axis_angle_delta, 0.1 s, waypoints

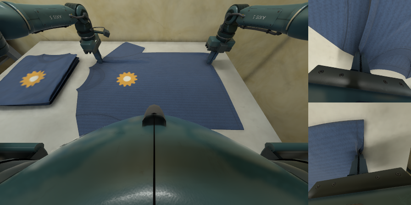R 606 -311 814, 1 5 -100, 0 -100 -5, 3. L 611 304 815, 0 0 -100, -100 0 0, 3. Base. Head 0 57. Camera 99 0 1174, 54 0 -84, 0 -100 0

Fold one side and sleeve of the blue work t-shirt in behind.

right position: 0.0 0.0 1.4; rotation: 0.73 0.64 0.25 0.5; gripper: 0.0
left position: 0.0 0.0 1.5; rotation: 0.04 0.48 -0.88 0.3; gripper: 0.0
base: 0.0 0.0 0.0
head: 0.3 -0.5
